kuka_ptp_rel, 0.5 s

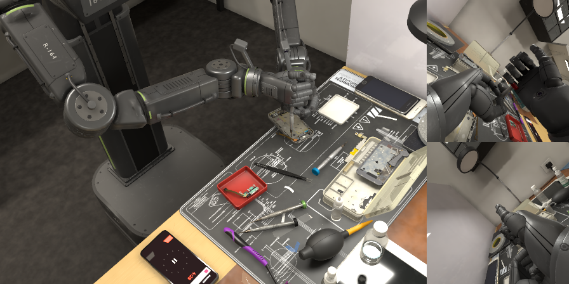R joints 50 9 -89 85 132 50 10, 542 167 163, 40 92 -1, 92 -40 3, 0, tips 51 82 66, 19 41 59, 4 42 61, -10 39 57, -24 39 56. L joints 31 47 -70 87 54 26 87, 531 108 85, 20 -98 0, -98 -20 0, 0, tips 15 -28 91, 16 -44 92, 5 -38 53, -8 -36 47, -18 -35 43. Torso joints 704. Base. Camera 937 -415 763, -53 39 -75, 69 72 -11

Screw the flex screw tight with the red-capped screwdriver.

R: SET_thumb({thumb_x -2.5, thumb_y 1.5, thumb_z -0.3})
R: SET_index({index_x -0.4, index_y 0.3, index_z -3.2})
R: SET_middle({middle_x -0.2, middle_y 0.1, middle_z -4.7})
R: SET_ring({ring_x 0.0, ring_y 0.0, ring_z -2.2})
R: SET_little({little_x 0.0, little_y -0.2, little_z -1.1})
L: GRIP(0.0)
